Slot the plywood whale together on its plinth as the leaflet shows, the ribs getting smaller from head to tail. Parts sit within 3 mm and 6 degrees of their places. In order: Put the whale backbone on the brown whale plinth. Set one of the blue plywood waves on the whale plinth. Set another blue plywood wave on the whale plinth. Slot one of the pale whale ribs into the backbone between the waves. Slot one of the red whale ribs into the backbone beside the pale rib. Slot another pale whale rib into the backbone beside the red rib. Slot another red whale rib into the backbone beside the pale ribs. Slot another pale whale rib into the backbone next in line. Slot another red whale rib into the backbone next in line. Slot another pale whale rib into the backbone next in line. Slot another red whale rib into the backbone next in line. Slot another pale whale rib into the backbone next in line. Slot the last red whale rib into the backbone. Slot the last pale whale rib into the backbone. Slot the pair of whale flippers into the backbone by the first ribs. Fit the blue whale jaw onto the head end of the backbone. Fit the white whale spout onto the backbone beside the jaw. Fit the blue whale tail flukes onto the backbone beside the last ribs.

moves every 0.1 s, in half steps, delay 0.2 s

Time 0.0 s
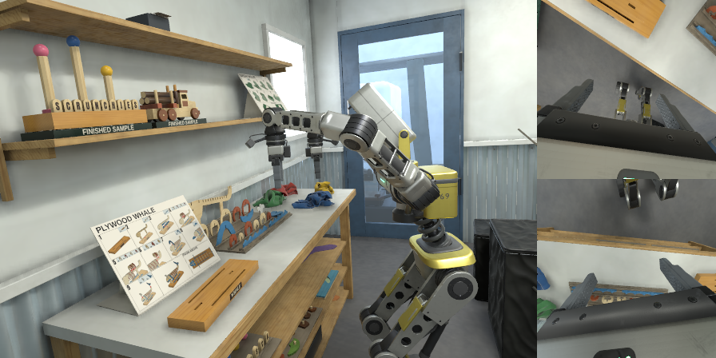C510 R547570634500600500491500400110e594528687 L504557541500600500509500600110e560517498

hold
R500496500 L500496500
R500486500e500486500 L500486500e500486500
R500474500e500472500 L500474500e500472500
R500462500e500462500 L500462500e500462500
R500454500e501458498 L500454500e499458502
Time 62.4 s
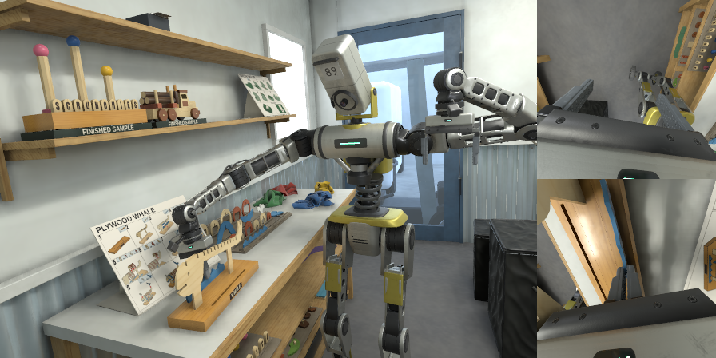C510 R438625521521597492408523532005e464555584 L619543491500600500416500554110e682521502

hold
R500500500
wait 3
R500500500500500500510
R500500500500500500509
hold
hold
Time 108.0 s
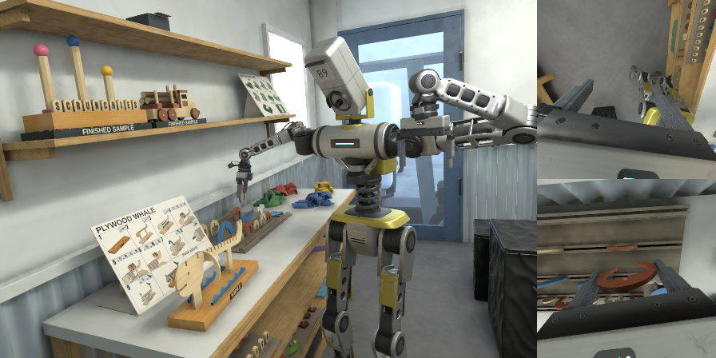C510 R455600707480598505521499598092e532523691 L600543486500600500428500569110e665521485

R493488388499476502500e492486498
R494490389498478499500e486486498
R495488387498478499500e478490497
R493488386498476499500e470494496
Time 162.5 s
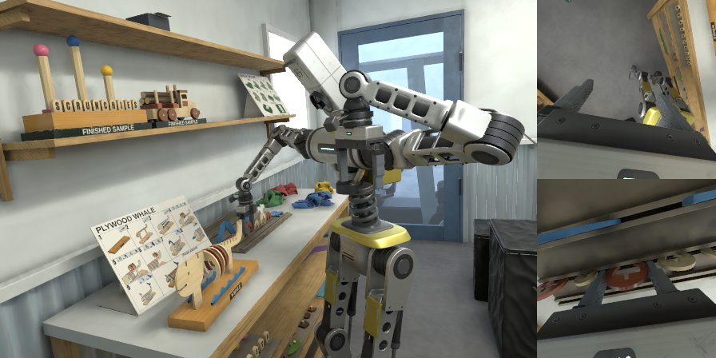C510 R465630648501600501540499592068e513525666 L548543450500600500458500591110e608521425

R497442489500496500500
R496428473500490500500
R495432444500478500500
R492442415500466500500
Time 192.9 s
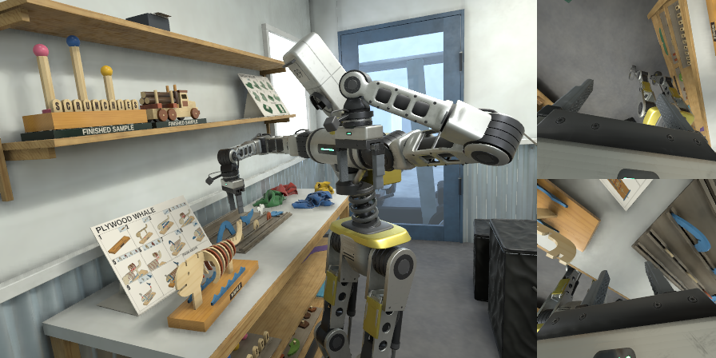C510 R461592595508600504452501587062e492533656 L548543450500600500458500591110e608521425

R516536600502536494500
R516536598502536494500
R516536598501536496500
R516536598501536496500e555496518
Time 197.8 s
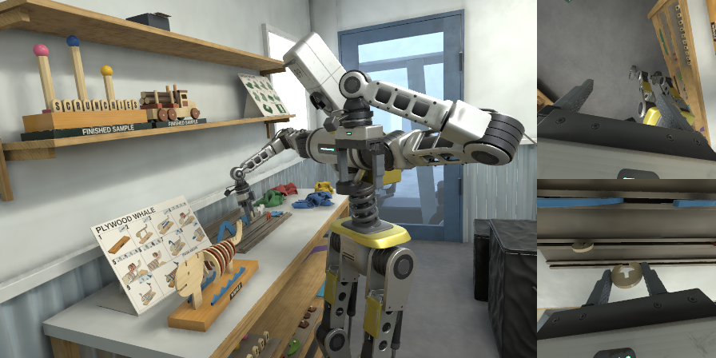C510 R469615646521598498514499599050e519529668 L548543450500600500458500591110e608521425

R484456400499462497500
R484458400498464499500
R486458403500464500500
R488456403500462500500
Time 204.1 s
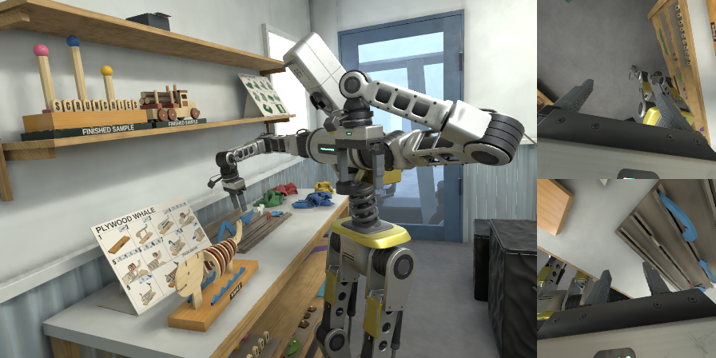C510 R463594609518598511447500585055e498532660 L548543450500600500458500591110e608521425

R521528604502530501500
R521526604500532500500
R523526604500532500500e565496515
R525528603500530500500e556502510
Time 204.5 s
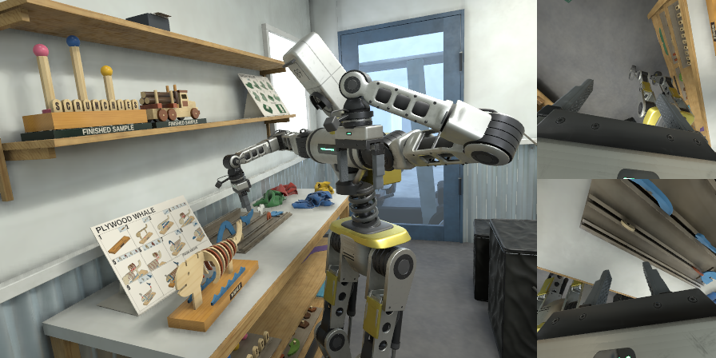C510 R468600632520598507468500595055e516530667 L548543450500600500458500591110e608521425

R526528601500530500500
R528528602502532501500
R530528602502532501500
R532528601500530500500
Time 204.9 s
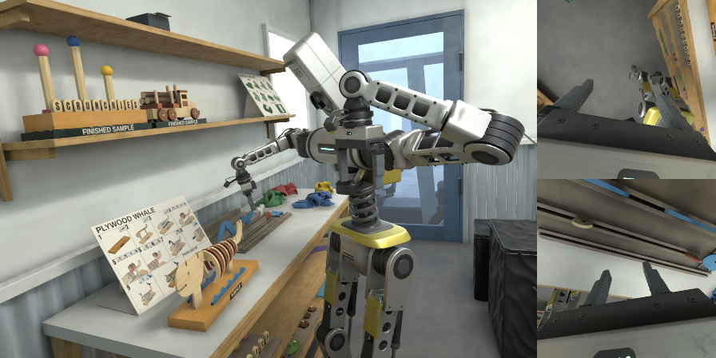C510 R473606655521598501491500600055e528529670 L548543450500600500458500591110e608521425

R530528600500530500500e516506501
R532528601502530501500e512516502
R531530597502530501500
R531528590500528500500
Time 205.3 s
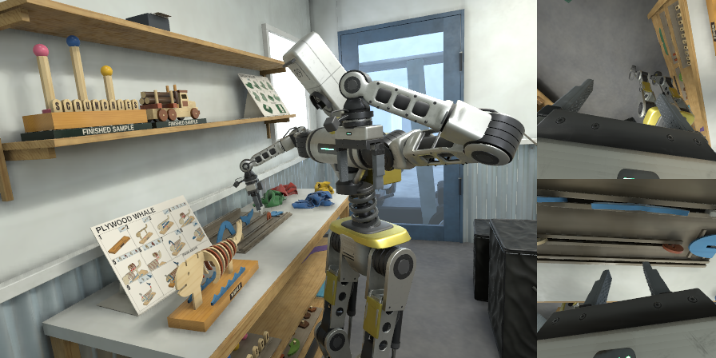C510 R480612677521598496515500599055e534529670 L549543450500600500458500591110e608521425

R527524578500524500500
R517520556502516501500
R512518535502510501500
R505512516
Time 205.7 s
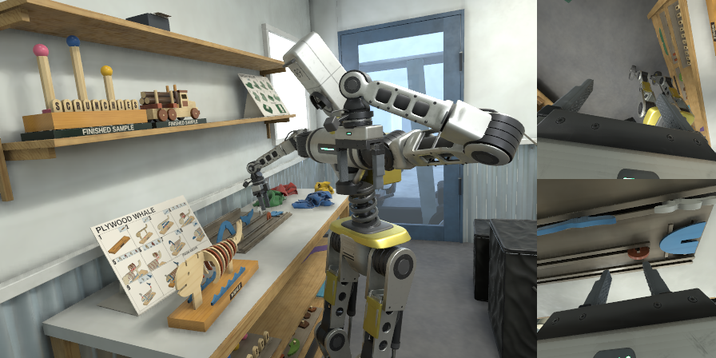C510 R486618696520598492535501594055e533532670 L548543450500600500458500591110e608521425

hold
hold
hold
hold
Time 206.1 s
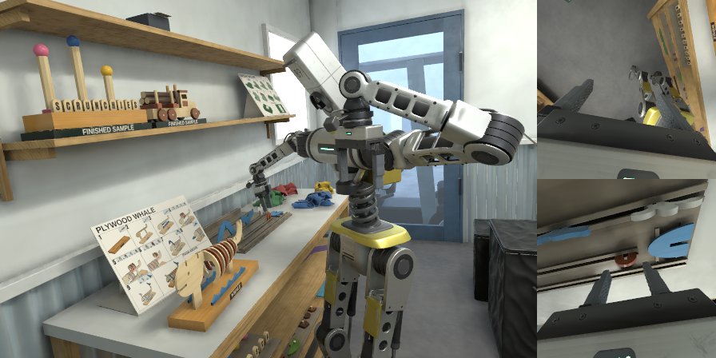C510 R488620701519598492539500592055e531533670 L548543450500600500458500591110e608521425

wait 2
R500512500501502498500
R502526501
R500538500
R502544501e482524498
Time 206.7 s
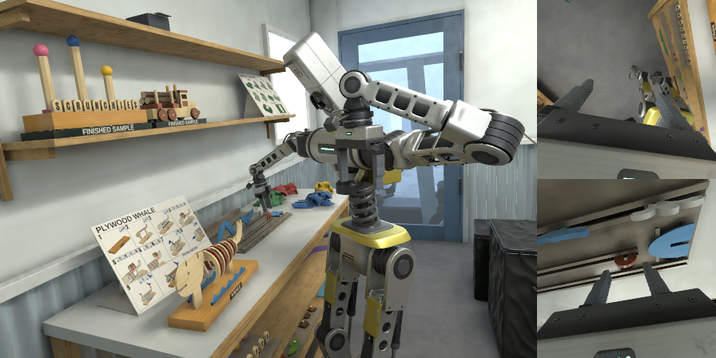C510 R488622701520598492540499591055e530534670 L549543450500600500458500591110e608521425

R500540500
R500530500
R500516500
hold
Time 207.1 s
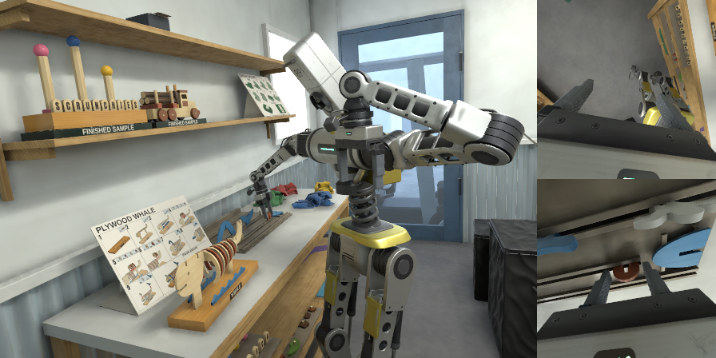C510 R488631701520598492540499592055e526538669 L548543450500600500458500591110e608521425

hold
R500500500500500500460
R500500500500500500460
R500500500500500500460
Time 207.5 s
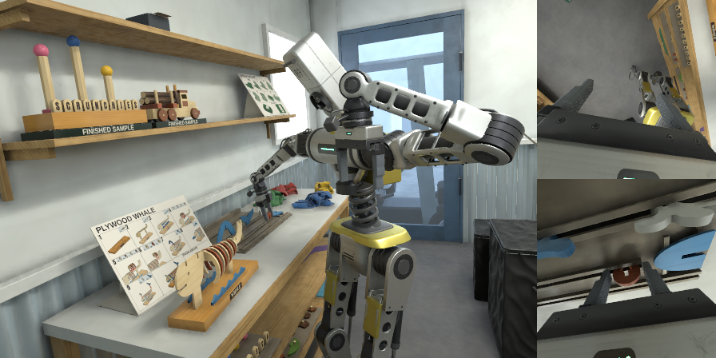C510 R488632701520598492540499592054e525538669 L548543450500600500458500591110e608521425

R500500500500500500490
R500500500500500500490
R500500500500500500490
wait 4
R500486500
R499468496
R491458476498494499500
R481454454498486499500
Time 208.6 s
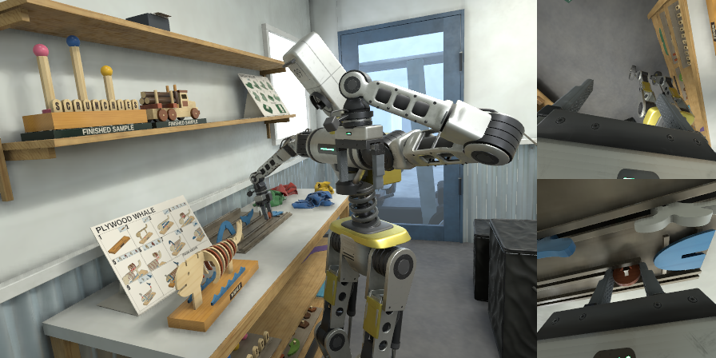C510 R488631701520598492540499592044e526538669 L548543450500600500458500591110e608521425

R472458432500478500500
R467464415500472500500e518482502
R464466406500470500500e508490502
R462468405498470499500e494492500 Le500500500
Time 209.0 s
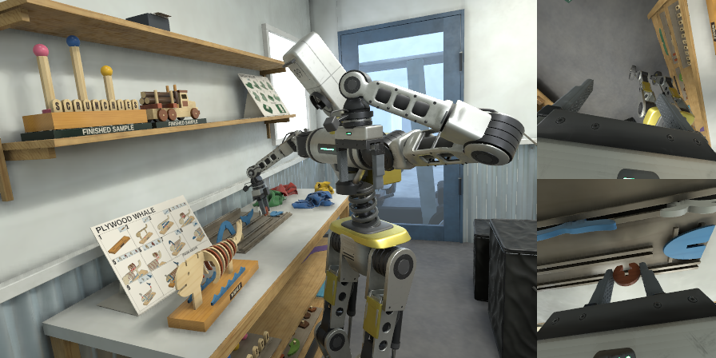C510 R485622692520598494531500595044e531532670 L548543450500600500458500591110e608521425

R464468404498470499500e486494498
R466468405498470499500e480498498
R469468403500470500500e472502497
R469470403500470500500
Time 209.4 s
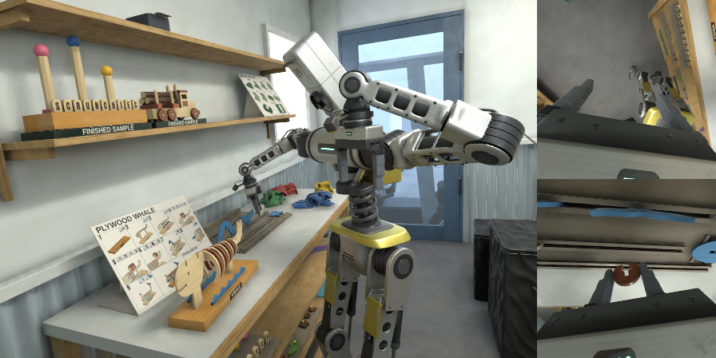C510 R477614671521598499509500600044e530530670 L548544450500600500458500591110e608521425

R469470401500470500500
R473470403498470499500
R475468403498468499500
R476468401498468499500
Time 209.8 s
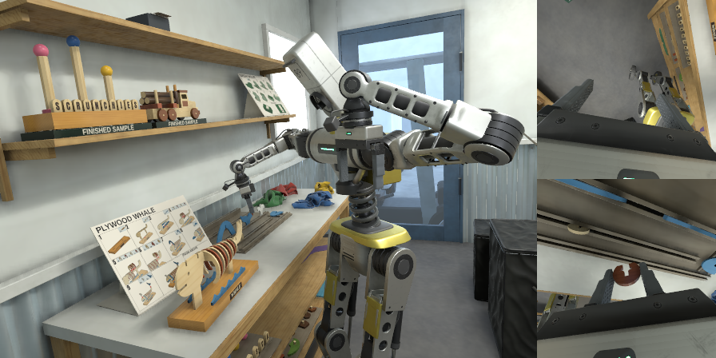C510 R470608650521598504486499599044e523530669 L548543450500600500458500591110e608521425

R478468400500470500500
R480468401500470500500
R482470401498470499500
R483470400498470499500
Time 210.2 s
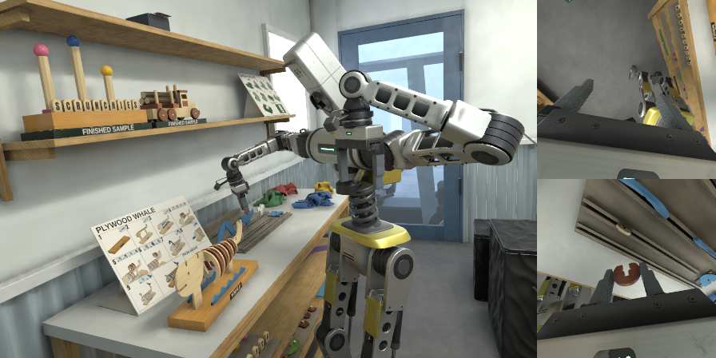C510 R465601629520598508463499593044e511531666 L548543450500600500458500591110e608521425

R484468400500470500500
R487468399500470500500
R489470399500468500500e421494440
R489470399500468500500e425490433
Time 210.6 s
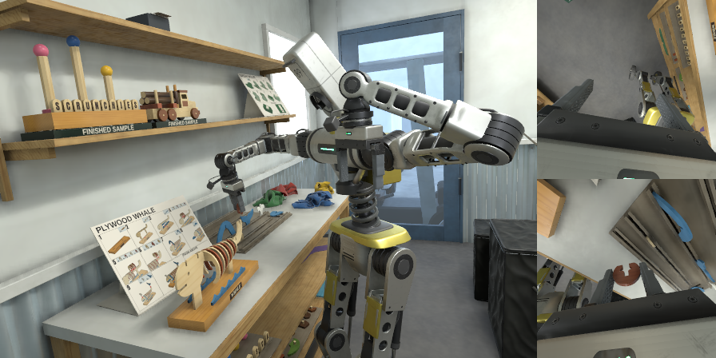C510 R461594607517598513443500582044e494532658 L548543450500600500458500591110e608521425

R489468399498470499500e428488426
R491470398498470499500e436488418
R494476397500470500500e440486413
R496484398500470500500
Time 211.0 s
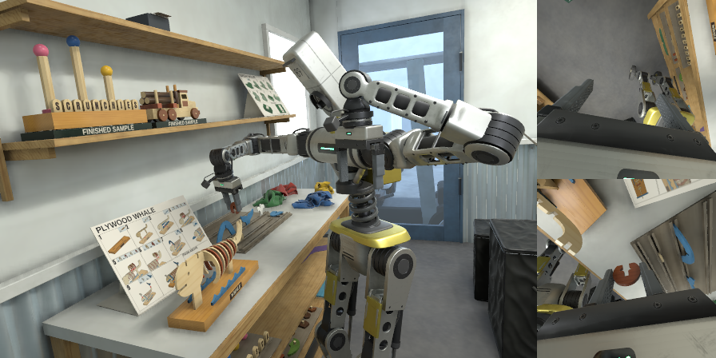C510 R459587585514598516425500566044e478531643 L548543450500600500458500591110e608521425

R498496396500470500500
R500512399498470499500
R500536416497474501500
R501550439499482502500
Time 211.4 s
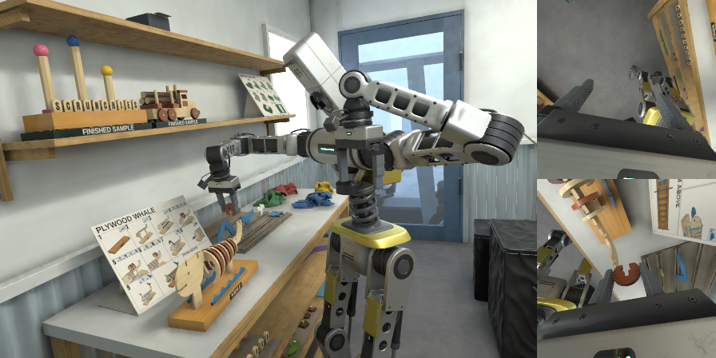C510 R458583563510598520412500547044e466529623 L548543450500600500458500591110e608521425

R501550465500490500500
R501538484498494499500
R500520494
hold
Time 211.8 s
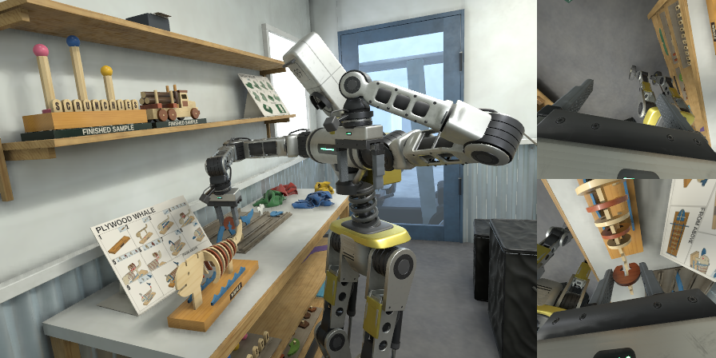C510 R458592549507598521406500534044e462533609 L548543450500600500458500591110e608521425

R500500500
hold
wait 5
R504512499499500502500
R506526500
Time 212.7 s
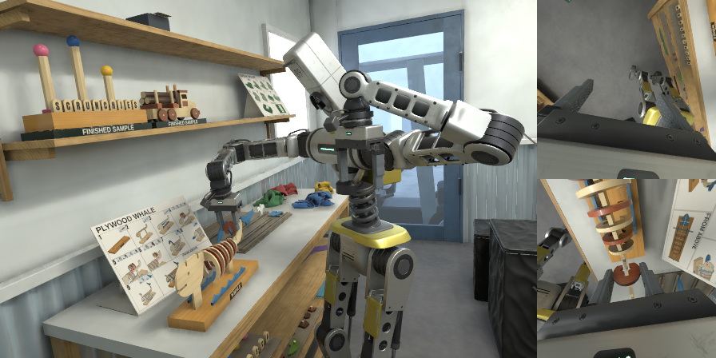C510 R458595548507598520406500533044e462534608 L548543450500600500458500591110e608521425

R504534499
R502534501
R500532500
R500528500
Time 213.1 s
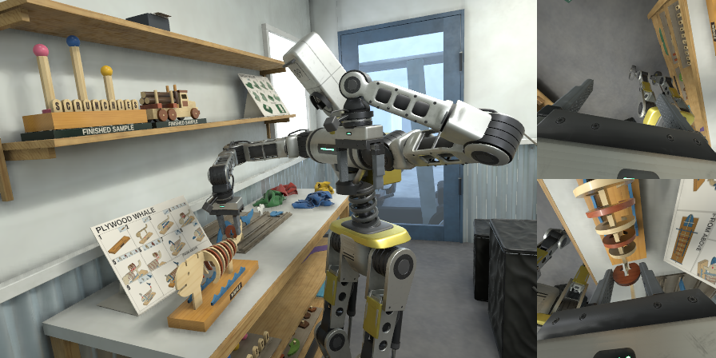C510 R459599548506598520406500533044e462536608 L548543450500600500458500591110e608521425

R500526500499498502500
R501524498
R500522500500500500500
R500520500
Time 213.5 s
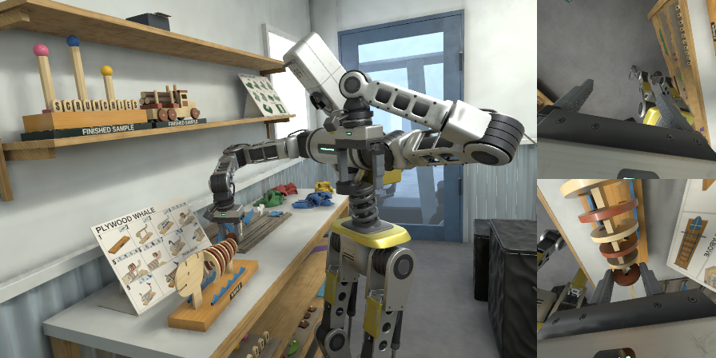C510 R459606548506598520405499533044e462539608 L548543450500600500458500591110e608521425

R500512500
hold
hold
hold
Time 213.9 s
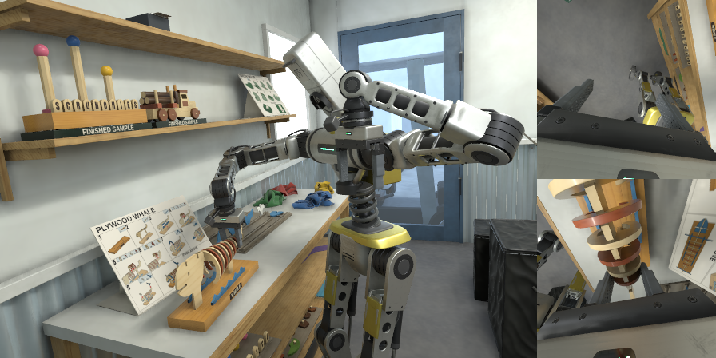C510 R459609548506598520405499533044e463541607 L549543450500600500458500591110e608521425

hold
R500502500500500500510
R500498500
R500486500
R500468500500500500496
R501446504500502500500
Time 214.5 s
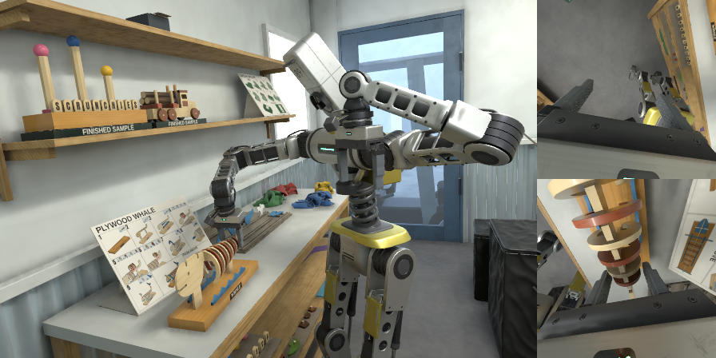C510 R459610548506598520405499533054e463541607 L548543450500600500458500591110e608521425

R500430513500506500500
R501424530497518501500
R501430549497528501500e512464559
R500448559497534501500e518472567
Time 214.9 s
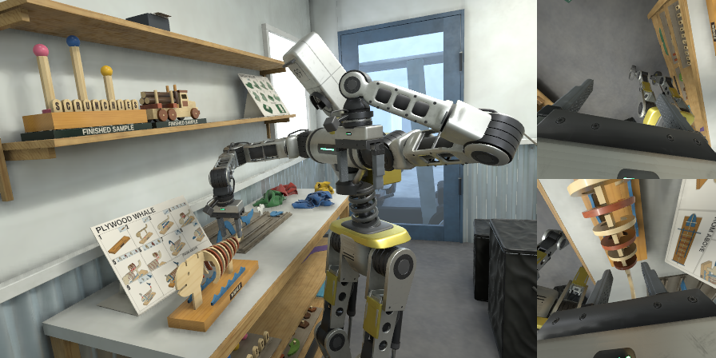C510 R459599549506598519406499534050e462536609 L548543450500600500458500591110e608521425

R499464561497536501500e524482567
R501482561497536501500
R500492563497536503500
R498498563497536503500
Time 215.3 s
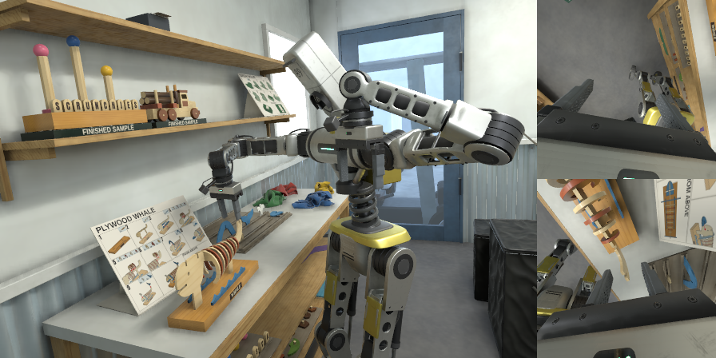C510 R459587560509598515417499556050e466530623 L548543450500600500458500591110e608521425

R498502563497536503500
R501508561497536503500
R499514561497536503500
R498524563499536504500
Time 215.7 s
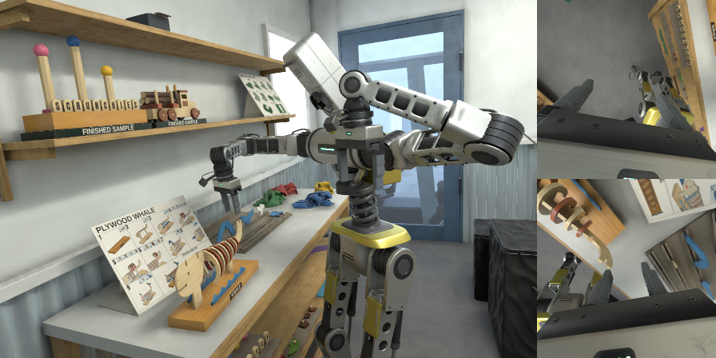C510 R459586574510599510435499576050e474530638 L548543450500600500458500591110e608521425

R498534563499536504500
R498542563499536504500
R498544563499536504500
R498542563499534504500
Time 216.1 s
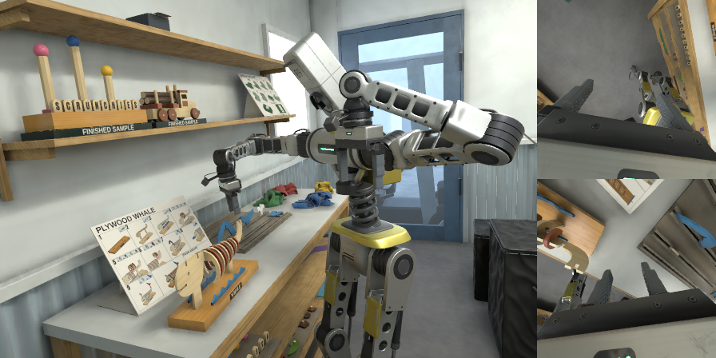C510 R459591588509599505459499591050e484532650 L548543450500600500458500591110e608521425

R498542563499534504500
R498544563501536504500
R498544565500536506500
R498542565500536506500
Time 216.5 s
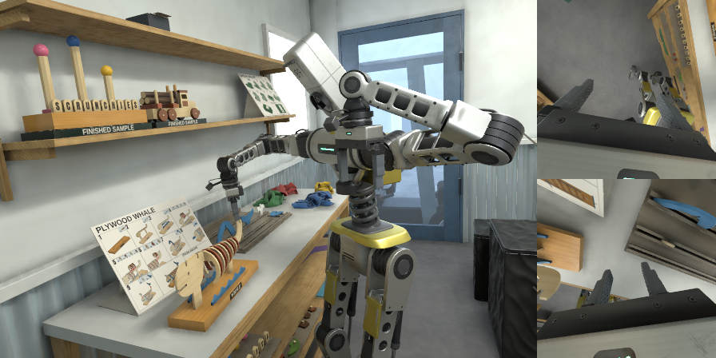C510 R458600601507600502484499599050e495533658 L548543450500600500458500591110e608521425

R500544565501536504500
R498544563501536504500
R498544563501536504500
R498540556501532504500
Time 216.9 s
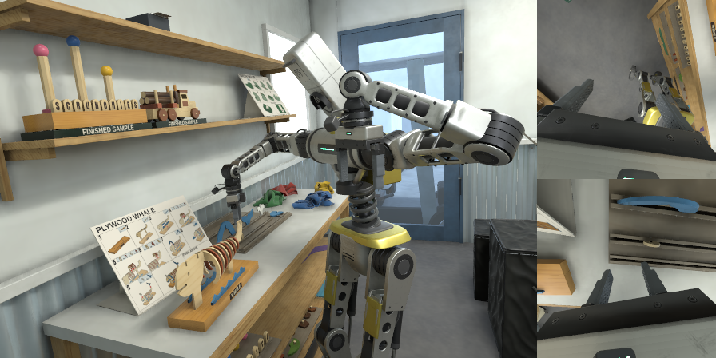C510 R458610615504600501512499599050e504532663 L549543450500600500458500591110e608521425

R498536550501526504500
R497530535501520503500
R499524521502512501500
R499512508500506500500
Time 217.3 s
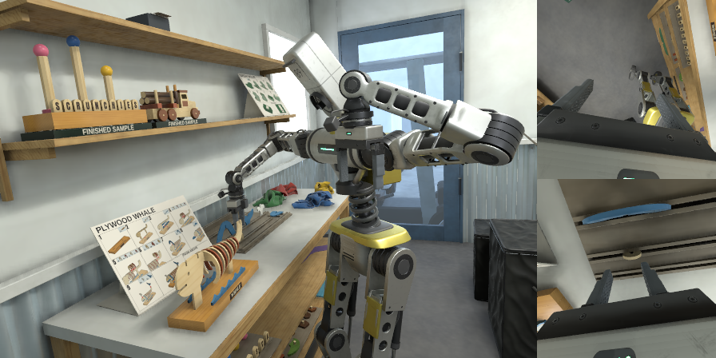C510 R457619628501600500535500594050e509531665 L548543450500600500458500591110e608521425

R501504503
hold
hold
hold
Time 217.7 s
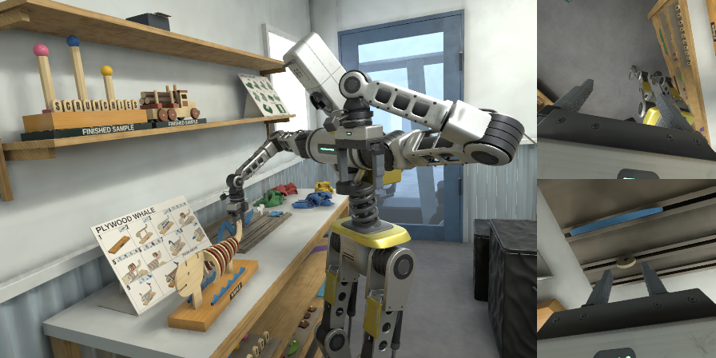C510 R457622630501600500541500591050e509531665 L548543450500600500458500591110e608521425

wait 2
R498510499
R496522499499498502500
R496536499
R498542499
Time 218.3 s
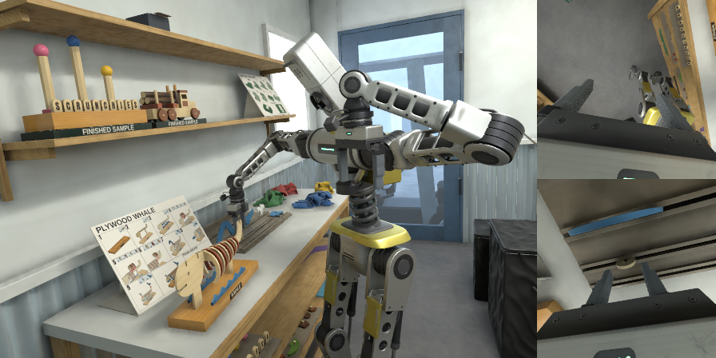C510 R457624631500600500541499591050e508531665 L549543450500600500458500591110e608521425

R500536500
R500526500
R500514500
hold
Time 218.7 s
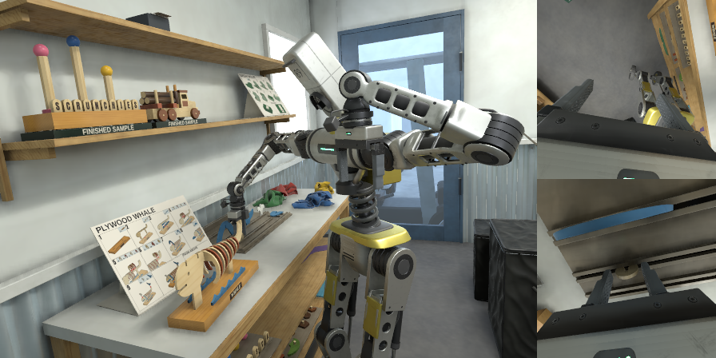C510 R457631630500600500540500592050e505533663 L548543450500600500458500591110e608521425

R500500500
R500500500500500500460
R500500500500500500460
R500500500500500500460
R500500500500500500490
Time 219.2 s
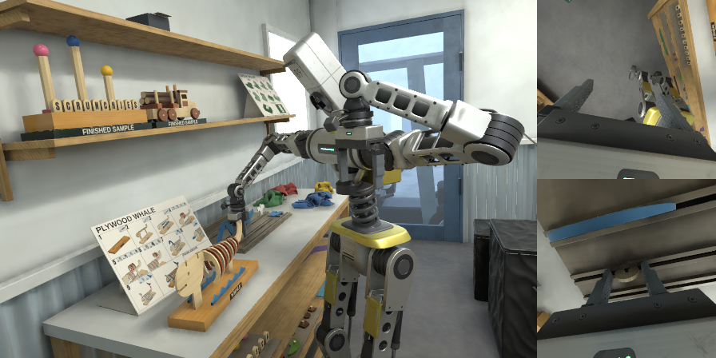C510 R457633630500600500540500592042e504533663 L548543450500600500458500591110e608521425

R500500500500500500490
R500500500500500500490
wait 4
R500484500
R501468498500498500500
R501454485500490500500
R501446471500482500500
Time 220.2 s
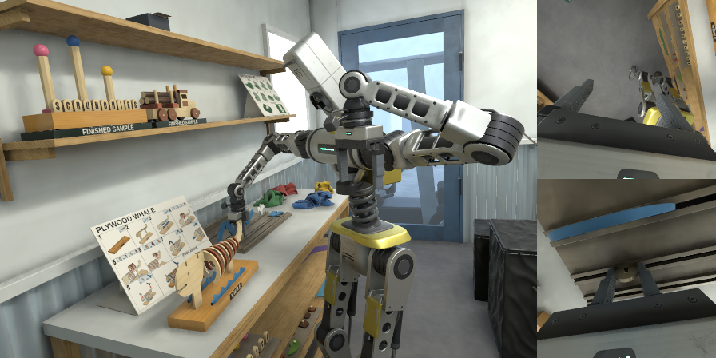C510 R457632630500600500540500592038e504533663 L548543450500600500458500591110e608521425

R502446456500474500500
R504450444501466498500
R503452440501464498500
R503454440500464500500
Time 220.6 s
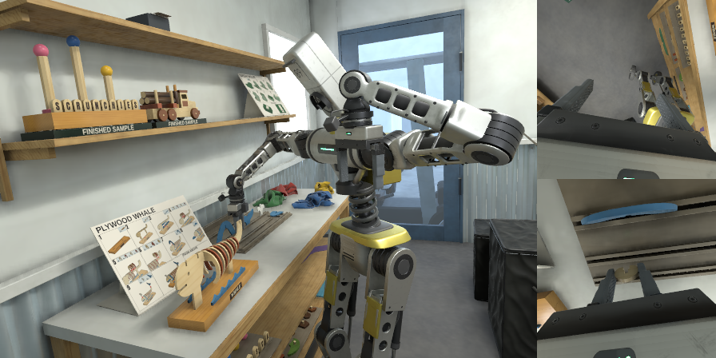C510 R457621625499600500528500596038e507531664 L548543450500600500458500591110e608521425

R503454440500464500500
R504454438500464500500
R504456438500462500500
R503456440500462500500
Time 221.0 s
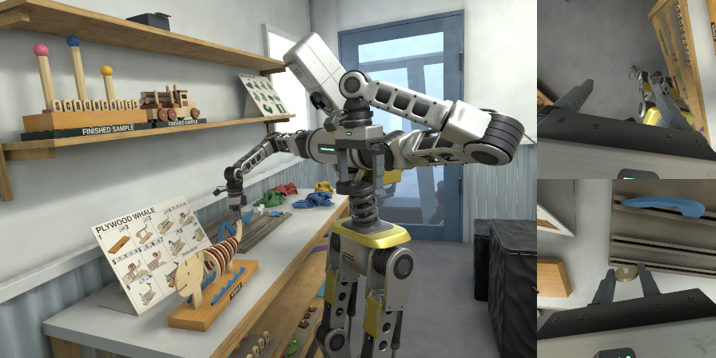C510 R458610612500600501501499600038e503532663 L548543450500600500458500591110e608521425

R503454440500464500500
R503456440501464498500e460496474 Le499500502
R503456440501464498500
R503454440500464500500
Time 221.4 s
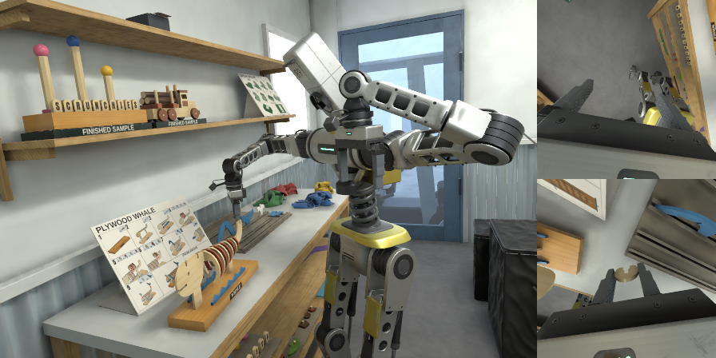C510 R459600598499600501473499596038e496533659 L548543450500600500458500591110e608521425

R505456441500464500500
R503456440500464500500
R503464440498464499500
R503472440498464499500
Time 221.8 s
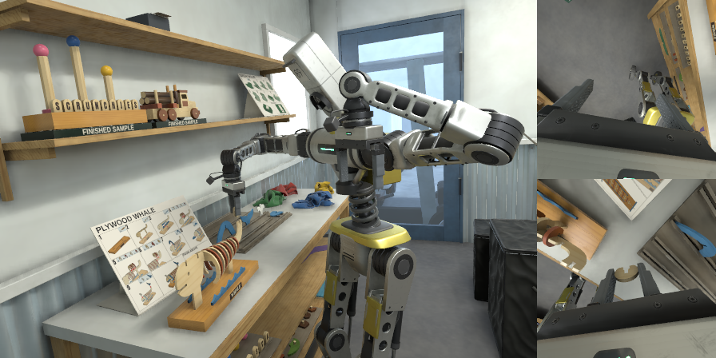C510 R460590585499600501448499585038e487532652 L548543450500600500458500591110e608521425

R502482442500464500500
R503490440500464500500
R503496440500464500500
R503498440500464500500e466494449
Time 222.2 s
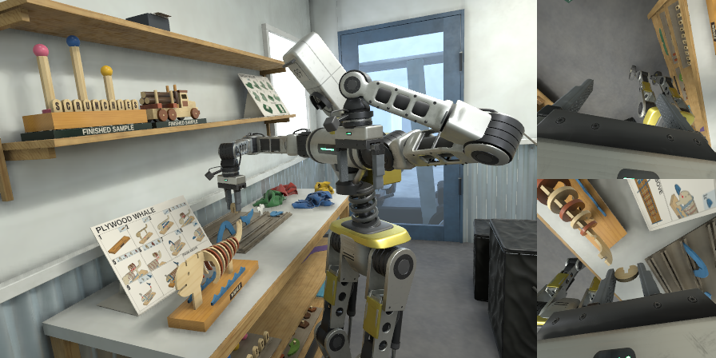C510 R460584572499600501427499568038e477530642 L548543450500600500458500591110e608521425

R502502442500464500500e470492450
R502510444500466500500
R502536456500474500500
R501560473498484499500
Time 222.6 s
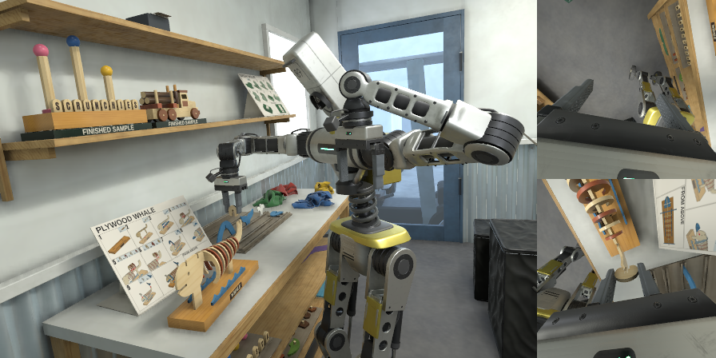C510 R461583559499600501411499545038e470529631 L548543450500600500458500591110e608521425

R501560490498492499500
R501542498
R500520500
R500506500
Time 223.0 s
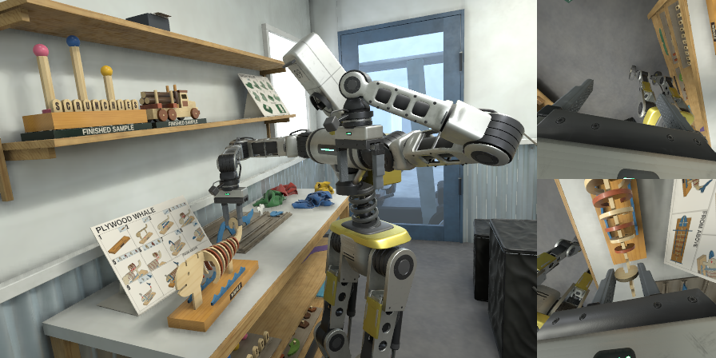C510 R461594553500600500405500532038e467533624 L548543450500600500458500591110e608521425

hold
R500500500
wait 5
R498512499
R496524499
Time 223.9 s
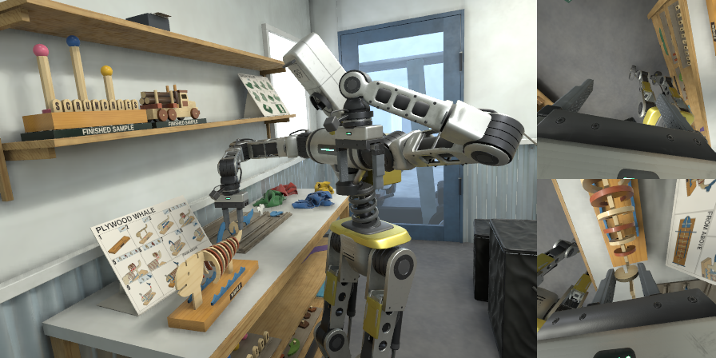C510 R461596553500600500405500532038e467535624 L548543450500600500458500591110e608521425

R497530501
R499528502
R500526500
R500524500
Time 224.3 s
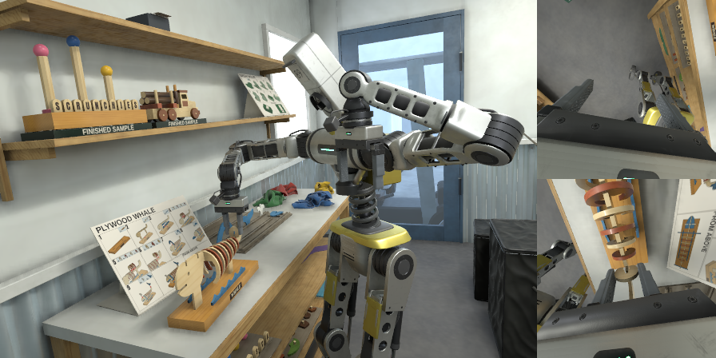C510 R461601553500600500405500532038e467536624 L548543450500600500458500591110e608521425

R500522500
R500522500
R500522500
R500518500
